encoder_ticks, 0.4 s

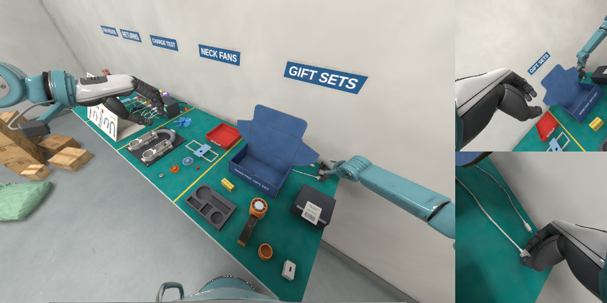R joints 45 55 -59 76 37 -43 50, 545 -438 15, -1 0 -100, 96 -28 -1, 12, tips 15 31 124, 21 59 125, 4 57 125. L joints 104 75 -86 121 113 -34 -16, 459 183 402, 28 -41 -86, -50 71 -50, 23, tips 15 -28 124, 21 -66 126, 4 -66 125. Torso joints 351. Base. Head 0 46. Camera 134 0 608, 70 0 -72, 0 -100 0
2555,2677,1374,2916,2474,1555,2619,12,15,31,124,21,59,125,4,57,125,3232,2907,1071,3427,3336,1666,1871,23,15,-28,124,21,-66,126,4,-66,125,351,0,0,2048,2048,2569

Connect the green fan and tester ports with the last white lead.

2556,2685,1376,2929,2476,1548,2621,0,17,53,117,20,46,120,4,49,121,3232,2907,1071,3427,3336,1666,1871,27,15,-26,124,21,-68,126,4,-68,125,351,0,0,2048,2048,2568
